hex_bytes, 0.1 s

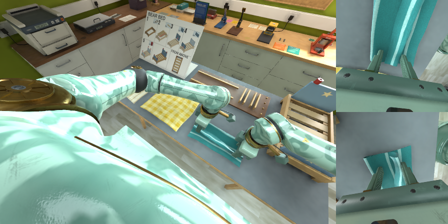R 300 516 149, 1 100 0, -62 0 -79, 45. L 159 515 262, -1 100 -1, -61 -2 -80, 44. Base. Head 37 56. Camera 545, 0 83 56, 100 0 0

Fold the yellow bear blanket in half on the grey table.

80080080080080080096F7FD8057FE800800800982800800800800800
